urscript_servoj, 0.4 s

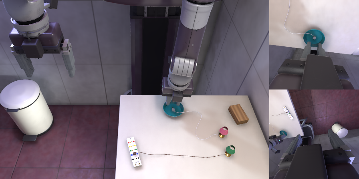R joints 15 28 18 91 0 44 -16, 471 -303 303, 0 0 -100, 0 -100 0, 94. L joints -24 60 27 84 12 18 9, 361 42 41, -18 1 -98, -4 -100 0, 25. Torso joints 850. Camera 879 -89 703, -65 -1 -76, -1 100 -1
servoj([0.2705, 0.4872, 0.3117, 1.5823, 0.0006, 0.7607, -0.2710]) # right
rq_move(0) # right
servoj([-0.4106, 1.0500, 0.4787, 1.4686, 0.2054, 0.3225, 0.1658]) # left
rq_move(187) # left
set_torso([0.850])

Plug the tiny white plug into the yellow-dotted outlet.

servoj([-0.4010, 1.0648, 0.4824, 1.4534, 0.2190, 0.3203, 0.1335]) # left
rq_move(211) # left
